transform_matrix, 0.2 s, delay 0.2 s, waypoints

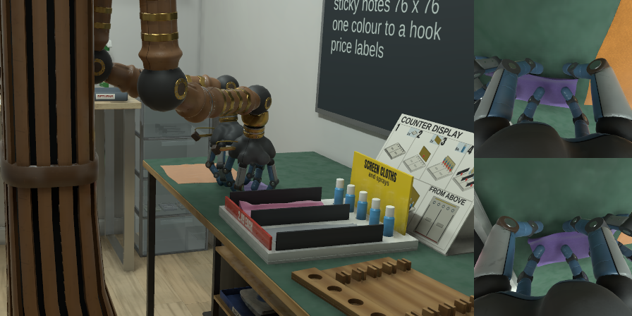R 450 93 28, 5 21 -98, 70 69 19, 60, tips 0 -40 179, 40 0 179, 0 39 179, -40 0 179. L 450 228 27, 5 -20 -98, -70 69 -18, 60, tips 0 40 179, 40 0 179, 0 -40 179, -40 0 179. Base. Camera -238 -1598 548, 35 91 -23, 94 -35 4
right matrix: -0.714 0.698 0.053 0.450 0.692 0.691 0.209 0.093 0.109 0.186 -0.977 0.028; gripper: 0.060; thumb: 0.000 -0.040 0.179; index: 0.040 0.000 0.179; middle: 0.000 0.039 0.179; ring: -0.040 0.000 0.179
left matrix: -0.715 -0.698 0.049 0.450 -0.691 0.693 -0.204 0.228 0.108 -0.180 -0.978 0.027; gripper: 0.060; thumb: 0.000 0.040 0.179; index: 0.040 0.000 0.179; middle: 0.000 -0.040 0.179; ring: -0.040 0.000 0.179
base: 0.000 0.000 0.000

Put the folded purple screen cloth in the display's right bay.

right matrix: -0.714 0.698 0.054 0.449 0.692 0.691 0.209 0.094 0.109 0.187 -0.976 0.024; thumb: 0.000 -0.040 0.178; ring: -0.041 0.000 0.179
left matrix: -0.713 -0.699 0.048 0.449 -0.692 0.693 -0.201 0.229 0.107 -0.176 -0.979 0.023; ring: -0.040 0.000 0.178
